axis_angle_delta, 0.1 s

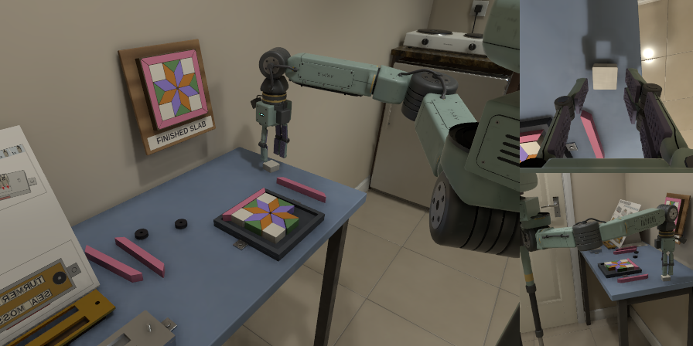R 789 -71 52, 0 0 -100, 8 -100 0, 47. Base. Camera 71 487 486, 71 -51 -48, -58 -82 2

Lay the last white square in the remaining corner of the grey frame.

position: 0.1 0.0 -0.3; rotation: -0.22 -0.86 -0.45 0.3
base: 0.0 0.0 0.0
